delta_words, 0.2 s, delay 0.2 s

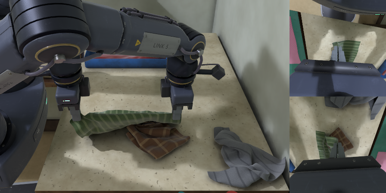R 84 502 611, 0 99 14, 7 14 -99, 3. L -176 493 596, 0 99 13, -7 -13 99, 2. Base. Camera 611, 0 59 81, 100 0 0

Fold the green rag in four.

R right 2 down 13 near 12 tipnear 3 open 1 L right 3 down 17 near 20 tipnear 3 open 1 B500500500
